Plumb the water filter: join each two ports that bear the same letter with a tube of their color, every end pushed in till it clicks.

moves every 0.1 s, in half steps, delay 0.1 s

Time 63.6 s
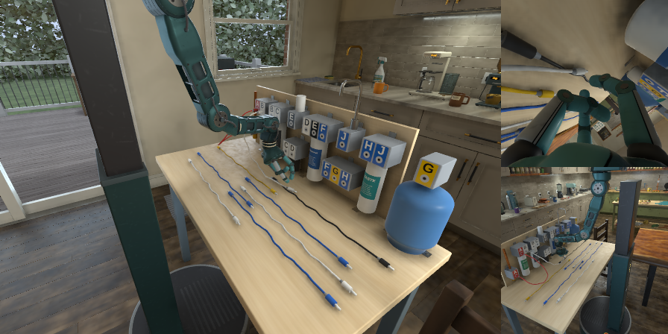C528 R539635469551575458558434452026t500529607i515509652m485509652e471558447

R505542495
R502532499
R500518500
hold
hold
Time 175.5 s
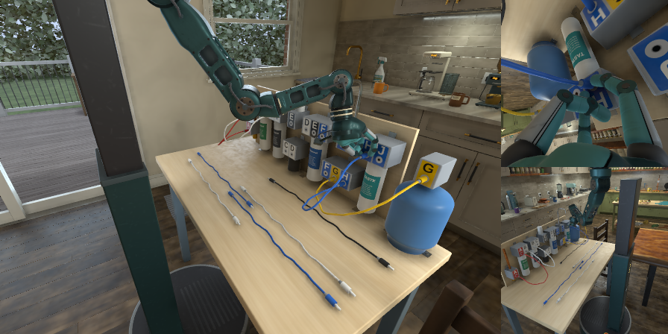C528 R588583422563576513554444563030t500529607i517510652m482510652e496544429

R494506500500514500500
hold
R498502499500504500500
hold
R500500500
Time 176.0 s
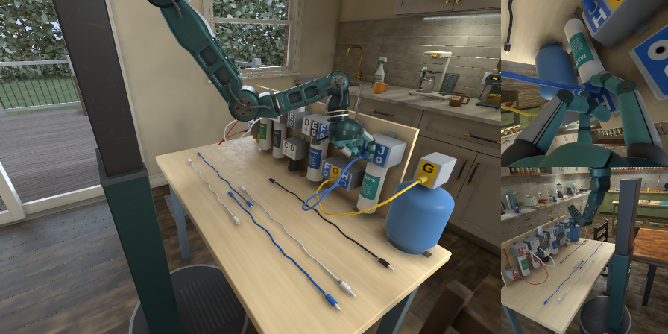C528 R587584422564576508559444559029t500529607i517510652m482510652e495544429

hold
hold
Ri491495500m509495500
Ri479488490m521488490
hold
Ri476486484m524486484
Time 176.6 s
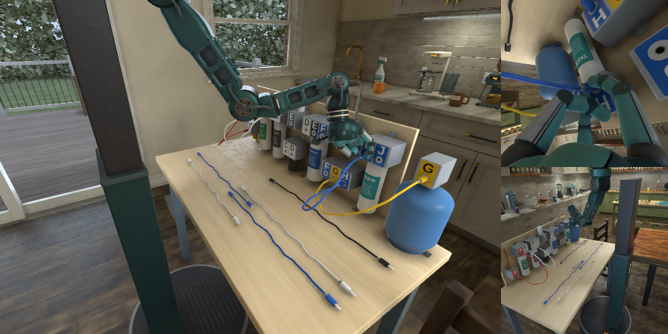C528 R587584422564576508559444559022t500529607i513507653m487507652e496544430

Rm524486484
hold
Ri477487484
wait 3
R503500503
R509500506
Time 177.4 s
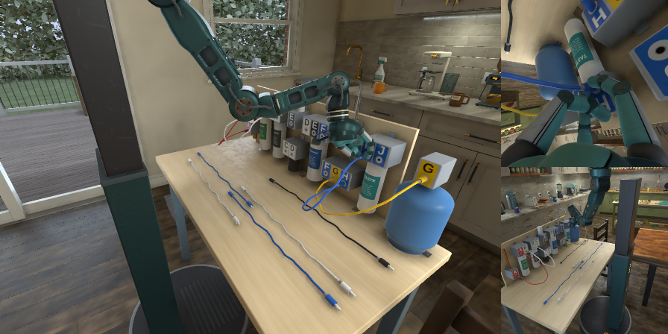C528 R587584422564576507559445559022t500529607i512507652m487507652e496544430

R514498510
R520498511
R525498515
R528498518
R528496518
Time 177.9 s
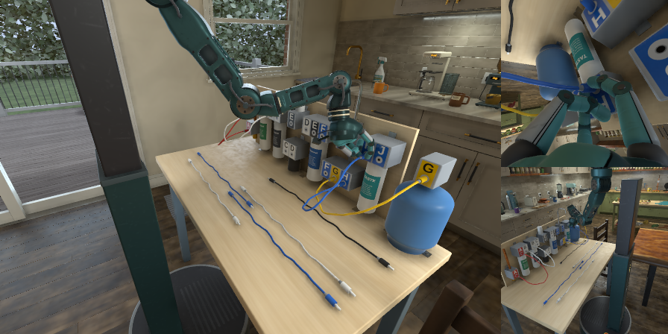C528 R588584423563577507560445558022t500529607i512507652m488507652e498543430

R526496519
R526498519
R522502518
R519502513
R522504510
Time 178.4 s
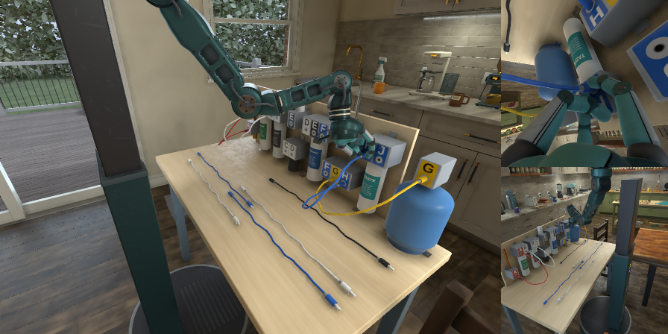C528 R588584423564577506560445558022t500529607i512507652m488507652e498542430

R523500508
R523498508
R522498510
R520500511
R514500508
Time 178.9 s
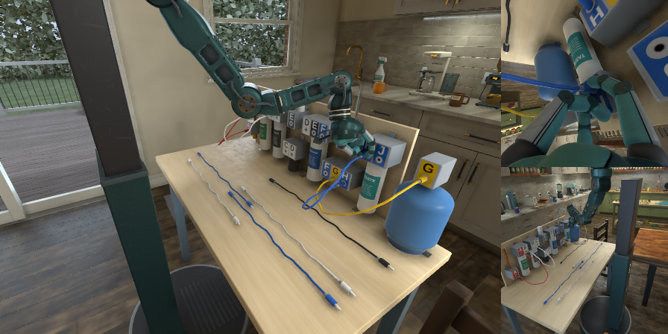C528 R588584423564577507560445558022t500529607i512507652m488507652e498542430

R507500504
R502500501
R496500499
R496500499
R496500499
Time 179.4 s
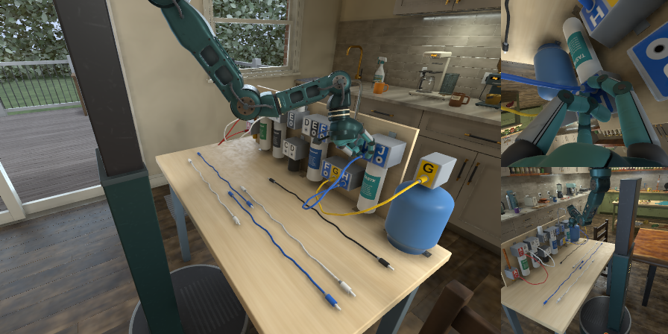C528 R588584423564576507559444559022t500529607i513507652m488507652e496544430

hold
hold
Ri496498498m505497497
Ri504502500m493504500
Ri505503500m490506499
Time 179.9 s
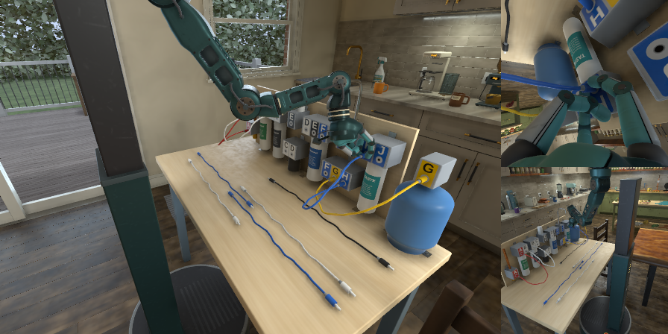C528 R588584423564576507559444559025t500529607i514508652m486508652e496544430

Ri504502499m490506499
Ri501501500m497502500
Ri499499500m503498501
Ri498499501m506496501
hold
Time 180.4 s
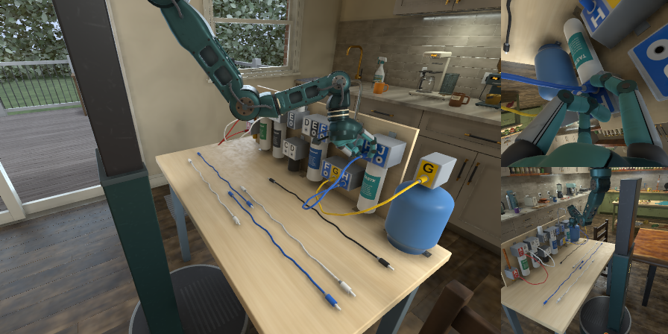C528 R588584423564576508559444559030t500529607i516509652m481511652e496544430

hold
Rm502499500
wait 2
R483474502
R463452507500496500500
R436460516502482501500
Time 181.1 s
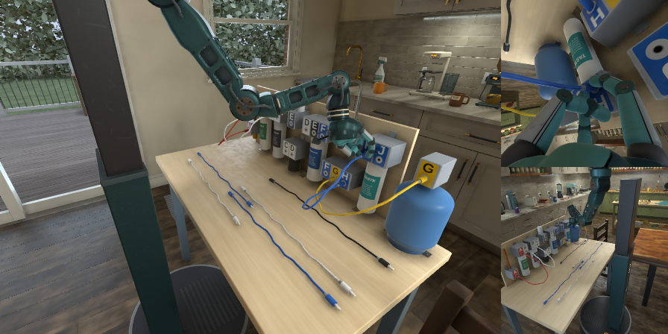C528 R586581423565576508559444559027t500529607i515509653m485509652e494545430

R413484525506470500500
R402502528508462500500
R403508530508460500500
R408514530508460500500
R409518530510460503500
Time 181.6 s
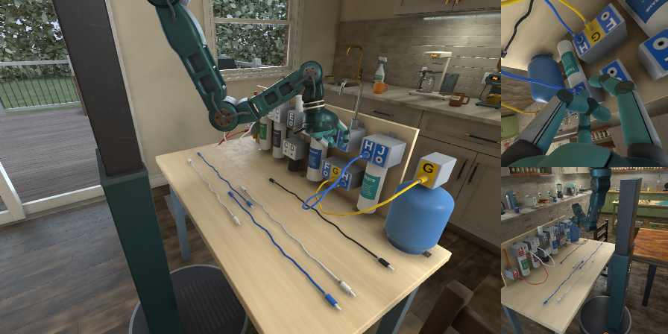C528 R563578430559575529540441570027t500529607i515509653m485509652e475554429

R413526531510460503500
R417532532507460504500
R422538529507460506500
R428544531507460506500
R432552530506460508500
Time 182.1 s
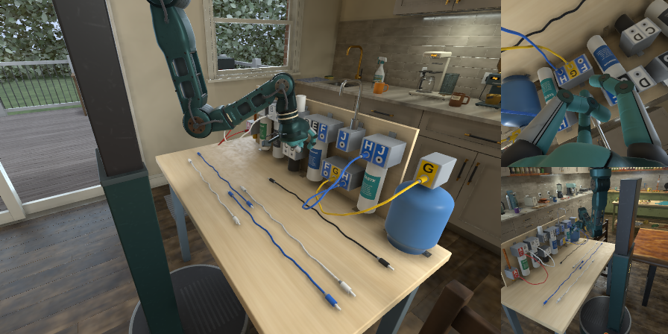C528 R541586439542574553516437576027t500529607i515509653m485509652e458558429

R436558531506460510500
R439560529506460510500
R438562531504462509500
R438564531503462511500
R438564531501460511500
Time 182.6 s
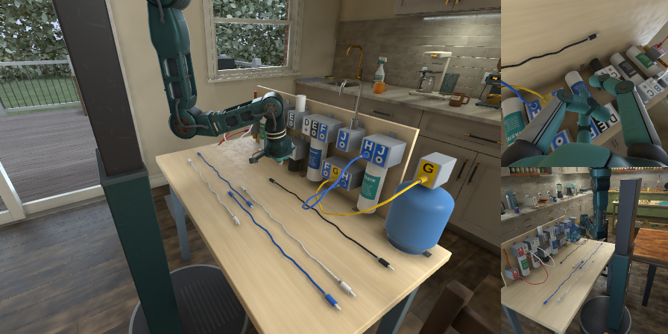C528 R523601447515573566494434575026t500529607i515509653m485509652e449558430

R440564532501460511500
R441564534502462509500
R441566534500462508500
R442566532499460510500
R446560531497464510500
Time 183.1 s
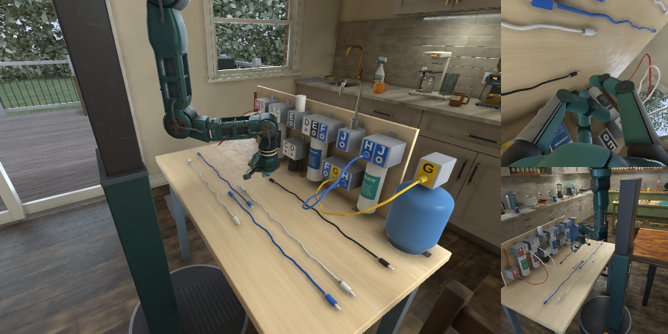C528 R507618456484573567475431568027t500529607i515509653m485509652e446558430

R453554529498468508500
R463544521499474504500
R473530516499482504500
R485516509
R495506505500496500500
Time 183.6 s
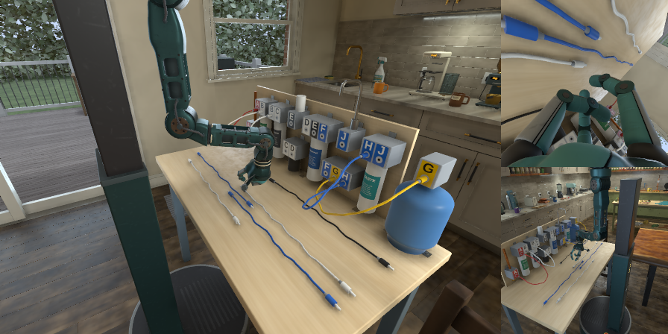C528 R496629461464572560463430562027t500529607i515509653m485509652e447558430

hold
R500500500500500500500
hold
hold
R497520505
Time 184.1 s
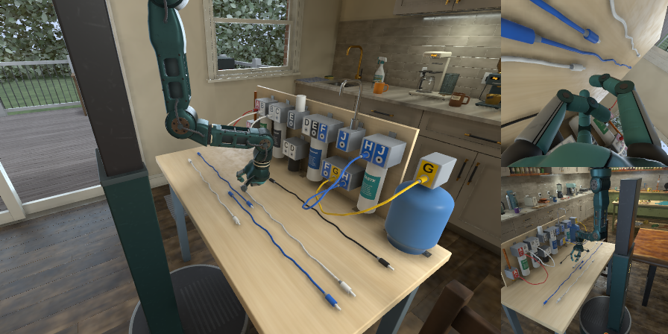C528 R496630462464572560463430561027t500529607i515509653m485509652e447558430

R491542512500498500500
R490552514
R493550511
R496542507
R497534503
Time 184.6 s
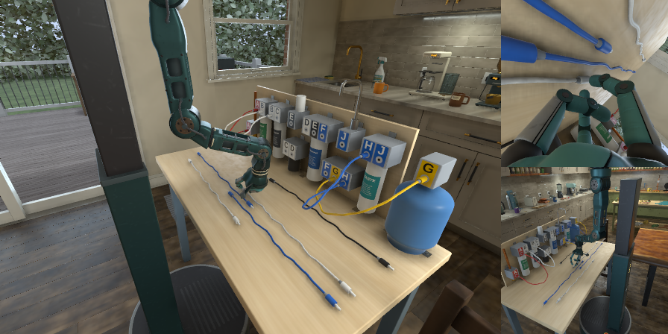C528 R494641464463571559463430561026t500529607i515509653m485509652e451558431

R499518502
R500506500
hold
hold
Ri492495500m510494499
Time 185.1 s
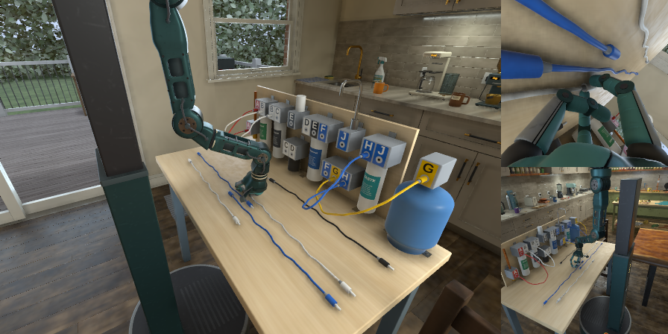C528 R494644464463572559463430561027t500529607i515509653m485509652e452558431

Ri479488489m520488489
Ri480488488
Rm517490489
Ri482489488m515490490
Ri483489489
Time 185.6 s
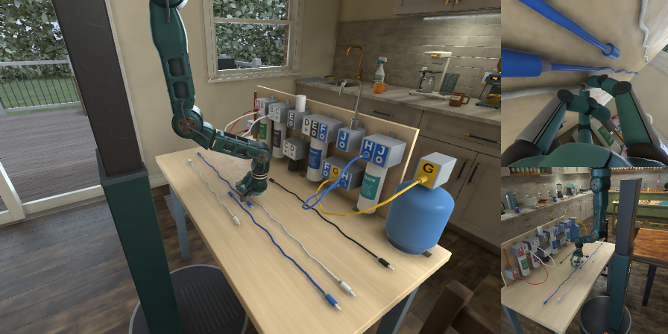C528 R494643465463571560463430561022t500529607i513508653m488507652e452558431

Ri483489489
hold
hold
hold
R502474501498502499500
R509444506498506501500
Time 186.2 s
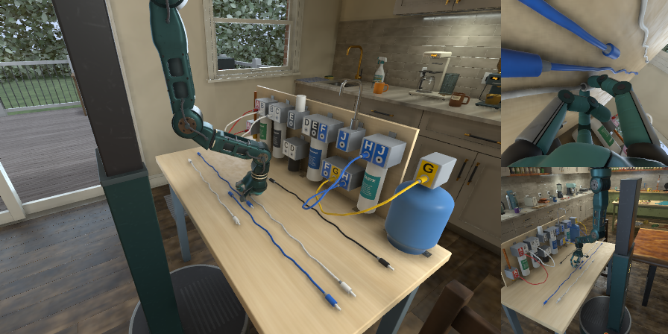C528 R494642465464572560463430561022t500529607i513507653m488507652e451558431

R528424526497518505500
R545422543496528509500
R557426552495536511500
R559432553496538514500
R551440551496538514500
